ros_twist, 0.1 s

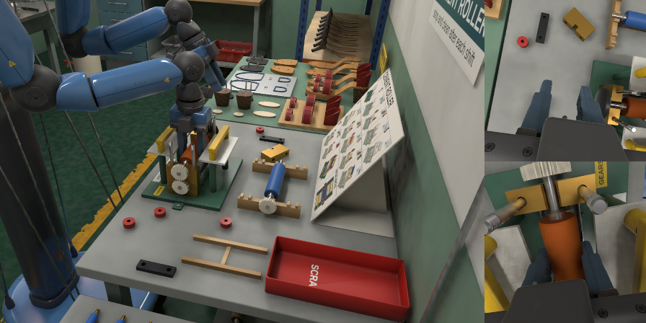R 427 35 937, 1 0 -100, -100 0 -1, 39. L 434 250 1039, 51 0 -86, 0 -100 0, 34. Base. Camera 745 -787 1467, -18 82 -54, 97 24 3

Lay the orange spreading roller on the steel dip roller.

right_twist: {linear: {x: 0.000, y: 0.000, z: 0.000}, angular: {x: 0.00, y: 0.00, z: 0.00}}
right_gripper: {position: 0.054}
left_twist: {linear: {x: -0.109, y: 0.074, z: -0.191}, angular: {x: 0.02, y: 0.50, z: 0.00}}
left_gripper: {position: 0.034}
cmd_vel: {linear: {x: 0.000, y: 0.000}, angular: {z: 0.00}}
